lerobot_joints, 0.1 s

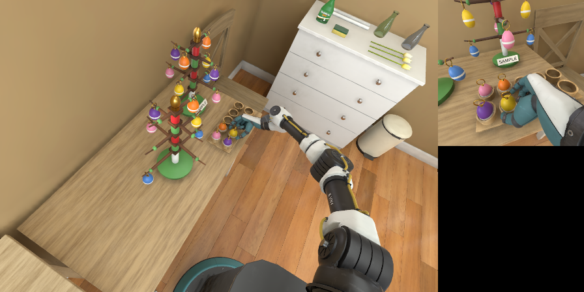R joints 2 64 52 122 -44 -18, 403 -629 44, 35 57 -74, 85 -53 0, 31, tips 15 15 124, 15 79 126, 6 43 74, -10 40 66, -22 39 60. Torso joints 338. Base. Camera 286 13 904, 14 -52 -84, -86 -49 16
{"j1.pos": 2.4, "j2.pos": 64.0, "j3.pos": 52.1, "j4.pos": 122.4, "j5.pos": -44.5, "j6.pos": -17.9, "grip.pos": 33, "thumb_x.pos": 14.9, "thumb_y.pos": 14.8, "thumb_z.pos": 124.2, "index_x.pos": 15.0, "index_y.pos": 79.0, "index_z.pos": 125.5, "middle_x.pos": 6.3, "middle_y.pos": 43.4, "middle_z.pos": 74.3, "ring_x.pos": -9.7, "ring_y.pos": 39.9, "ring_z.pos": 66.0, "little_x.pos": -21.6, "little_y.pos": 38.9, "little_z.pos": 59.5, "t1.pos": 337.9, "forward.pos": 0.0, "left.pos": 0.0, "turn_left.pos": 0.0}

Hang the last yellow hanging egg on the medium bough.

{"j1.pos": 2.4, "j2.pos": 64.0, "j3.pos": 52.1, "j4.pos": 122.4, "j5.pos": -44.5, "j6.pos": -17.9, "grip.pos": 28, "thumb_x.pos": 14.8, "thumb_y.pos": 19.8, "thumb_z.pos": 124.3, "index_x.pos": 15.0, "index_y.pos": 74.0, "index_z.pos": 125.5, "middle_x.pos": 6.2, "middle_y.pos": 43.4, "middle_z.pos": 74.4, "ring_x.pos": -9.7, "ring_y.pos": 39.8, "ring_z.pos": 65.6, "little_x.pos": -21.3, "little_y.pos": 38.1, "little_z.pos": 58.8, "t1.pos": 337.9, "forward.pos": 0.0, "left.pos": 0.0, "turn_left.pos": 0.0}
